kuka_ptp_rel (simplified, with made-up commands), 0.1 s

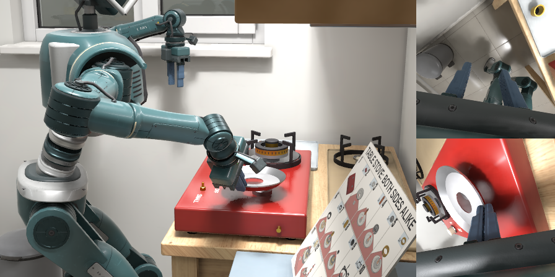R joints 82 112 -100 130 -68 42 -139, 320 -344 125, 43 51 -74, -48 -57 -67, 1. L joints 90 89 -72 120 -80 106 -128, 328 399 234, -1 0 -100, 33 -95 0, 46. Torso joints 326. Base. Camera -94 -1648 602, 24 93 -26, 97 -25 -1

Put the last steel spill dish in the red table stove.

R: PTP_REL {A1 -0.14, A2 -1.45, A3 0.07, A4 -0.84, A5 -0.29, A6 -0.42, A7 0.67}
R: GRIP(0.0)
L: PTP_REL {A1 -0.02, A2 -0.08, A3 -0.01, A4 -0.06, A5 -0.02, A6 0.02, A7 0.02}
